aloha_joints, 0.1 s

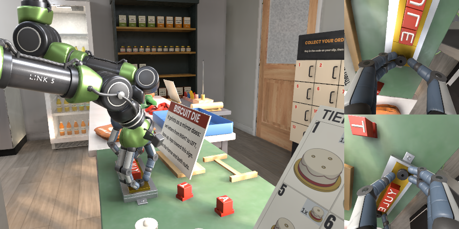R joints -37 -17 91 7 -35 169, 332 -24 45, 0 0 -100, -73 -68 0, 27, tips 0 -22 146, 12 22 146, -12 21 147. L joints -10 -11 86 19 -111 28, 297 150 45, 0 0 -100, -95 -30 0, 22, tips 0 21 145, 12 -18 147, -12 -19 147. Torso joints 803. Base. Camera 344 -605 328, 12 97 -21, 99 -13 -2
[-0.171, -0.189, 1.507, 0.323, -1.944, 0.492, 0.18, 0.000, 0.021, 0.145, 0.012, -0.018, 0.147, -0.012, -0.019, 0.147, -0.640, -0.292, 1.595, 0.131, -0.611, 2.947, 0.21, 0.000, -0.022, 0.146, 0.012, 0.022, 0.146, -0.012, 0.021, 0.147, 0.803, 0.000, 0.000, 0.000]

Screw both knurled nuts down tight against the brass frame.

[-0.159, -0.191, 1.511, 0.348, -1.934, 0.532, 0.20, 0.000, 0.021, 0.145, 0.012, -0.021, 0.147, -0.012, -0.022, 0.147, -0.625, -0.290, 1.593, 0.205, -0.622, 2.836, 0.22, 0.000, -0.022, 0.146, 0.012, 0.022, 0.146, -0.012, 0.022, 0.146, 0.803, 0.000, 0.000, 0.000]
